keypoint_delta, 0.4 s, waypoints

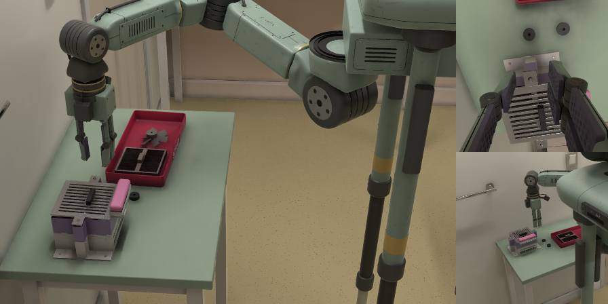R -270 816 1258, -1 100 0, 97 1 -23, 36. Base. Camera 1690, 0 54 84, 100 0 0

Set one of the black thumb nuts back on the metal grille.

R500584534503501503501500497 B500500500
